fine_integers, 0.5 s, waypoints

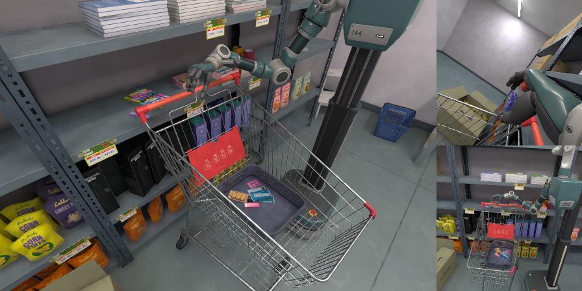R 608 -383 1113, 64 19 -74, 74 9 66, 62, tips 15 8 124, 24 86 126, 7 85 125, -10 40 66, -22 39 59. Camera 1111 200 1495, -55 -52 -65, -68 73 -1
60776,-38326,111307,16894,19929,8381,6214,1527,821,12446,2405,8552,12561,665,8519,12530,-971,4047,6610,-2153,3914,5935

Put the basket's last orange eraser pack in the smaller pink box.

68859,-21758,107280,18207,23492,5880,6223,1533,831,12448,2402,8570,12561,662,8536,12533,-971,4047,6618,-2133,3917,5945
